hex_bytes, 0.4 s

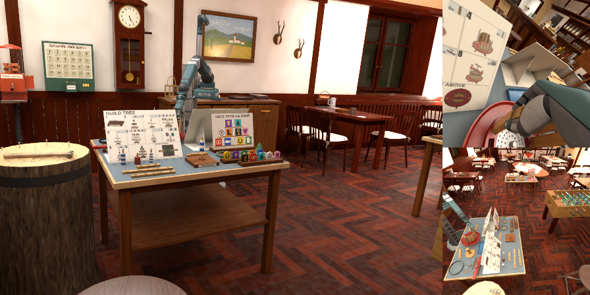R -269 379 2218, 5 100 1, -29 2 -96, 11, tips 15 29 124, 15 65 125, 6 45 62. Base. Camera 1311, 1 25 97, 100 -5 0

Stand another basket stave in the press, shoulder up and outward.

7F97EC8037E280A7FED537F876B81C7EF89E81D800800800800800800
